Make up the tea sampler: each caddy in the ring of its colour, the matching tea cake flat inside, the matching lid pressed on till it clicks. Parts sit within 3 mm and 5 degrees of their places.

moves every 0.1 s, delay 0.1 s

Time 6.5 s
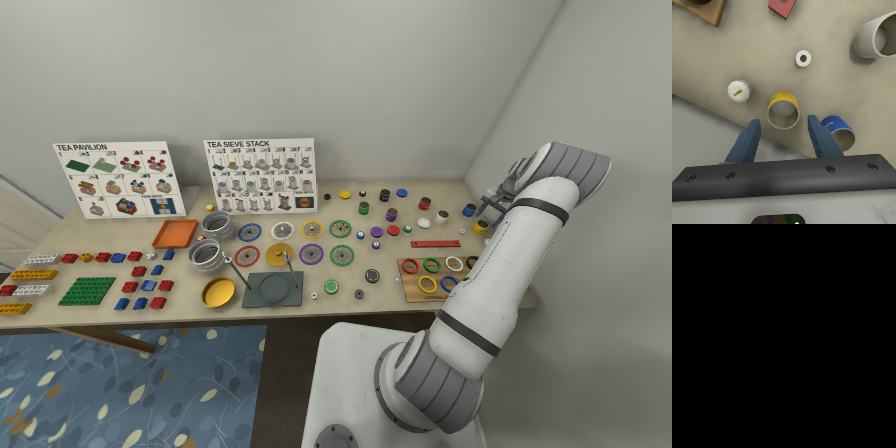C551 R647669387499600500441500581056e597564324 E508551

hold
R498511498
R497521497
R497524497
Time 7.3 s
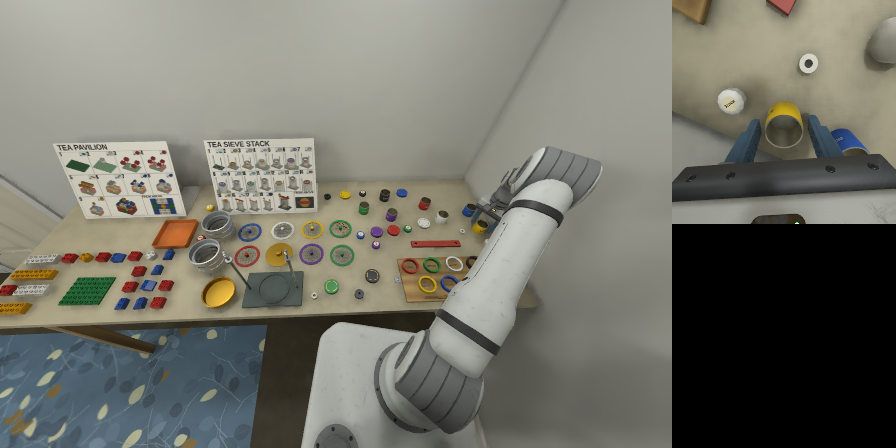C552 R646678387500600500441500580056e598567326 E508551

hold
R500500500500500500476
R500500500
hold
hold
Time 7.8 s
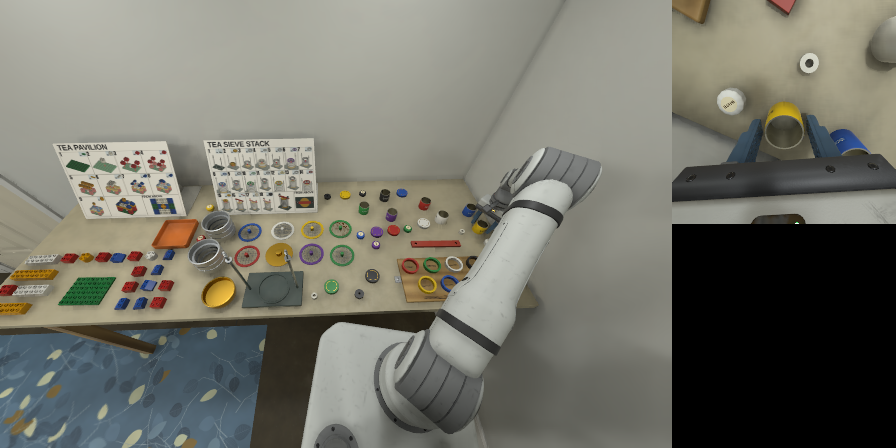C551 R646678386500600500441500580048e598568326 E508551

hold
hold
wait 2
R500483500
R498467498
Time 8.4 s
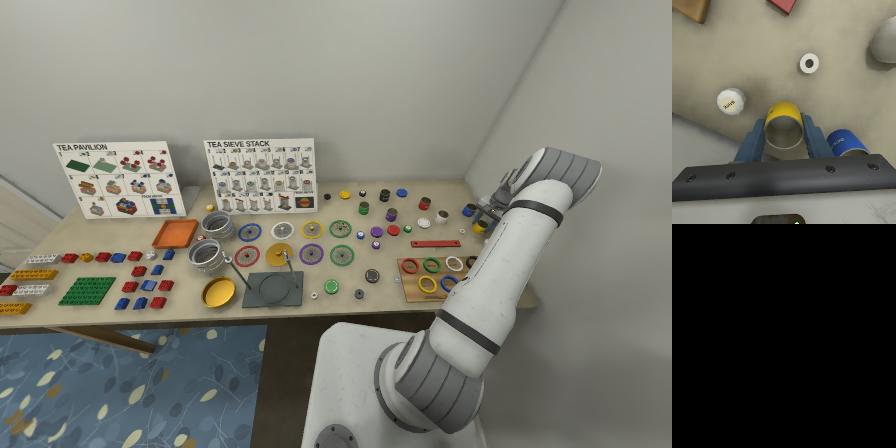C551 R646678386500600500441500580042e598568326 E508551

R490458491
R480464482
R470474473
R463484467
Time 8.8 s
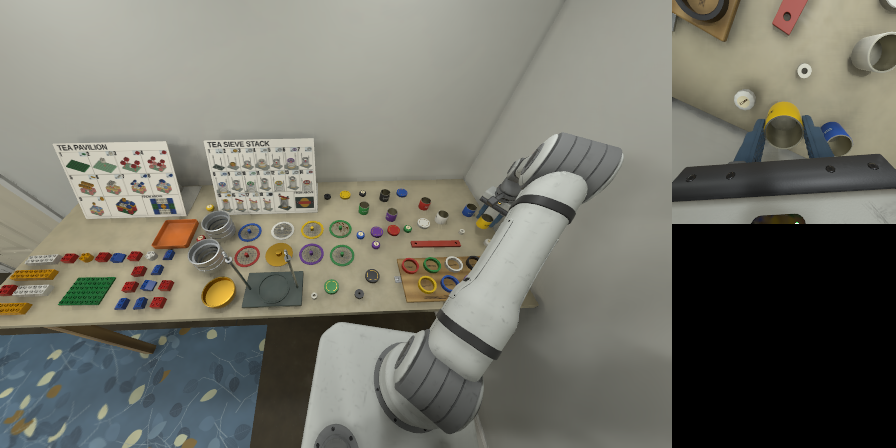C552 R643665383501600501441500580042e594557321 E508551

R459492464
R459495464
R459497464
R459498463
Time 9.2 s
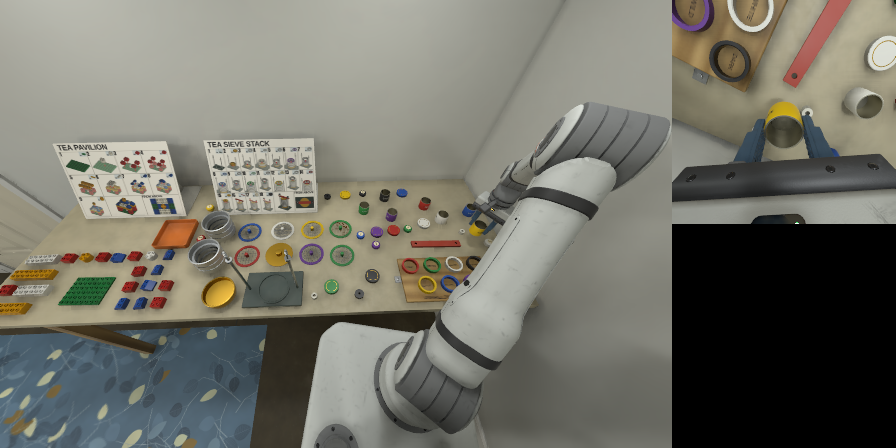C551 R627660370501600501441500580042e584542312 E508551

R459499463
R459499463
R459499464
R459499464
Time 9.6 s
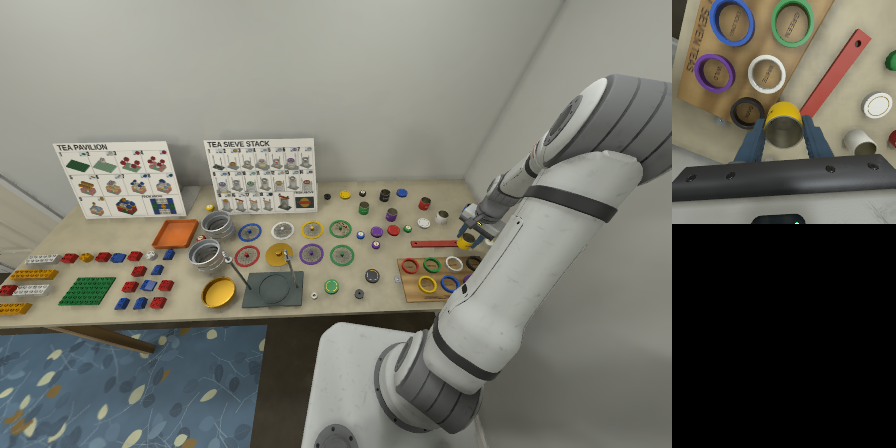C551 R611660355501600501441500580042e575532304 E508551

R459500464
R459500463
R459499463
R460499464
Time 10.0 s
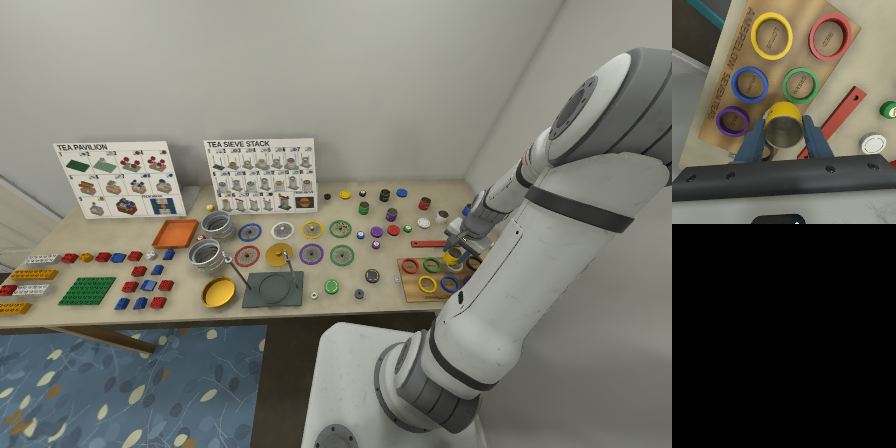C551 R595660341501600501441500580042e566525295 E508551

R463499467
R468500471
R480500482
R492500493
